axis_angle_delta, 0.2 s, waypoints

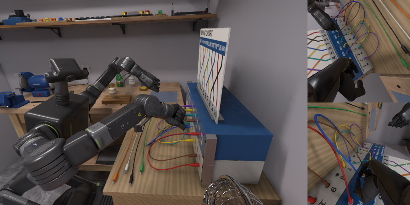R 684 -118 143, 81 -8 -58, -2 99 -16, 1, tips 18 35 106, 20 57 108, 6 45 63, -10 44 55, -22 42 51. L 541 228 195, 56 61 -56, -55 78 31, 12, tips 18 -28 106, 18 -66 108, 6 -43 75, -10 -40 66, -21 -39 60. Base. Camera 612 -694 513, -9 91 -41, 100 8 -4

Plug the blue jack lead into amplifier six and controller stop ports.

right position: 0.2 -0.1 0.0; gripper: 0.0; thumb: 0.1 0.7 -0.4; index: 0.1 -0.7 -0.4; middle: 0.0 0.0 0.0; ring: 0.0 0.0 0.0; little: 0.0 0.0 0.1
left position: 0.0 0.0 0.0; gripper: 1.2; thumb: 0.0 0.1 0.1; index: 0.0 0.0 0.0; middle: 0.0 0.0 0.0; ring: 0.0 0.0 0.0; little: 0.0 0.0 0.0
base: 0.0 0.0 0.0
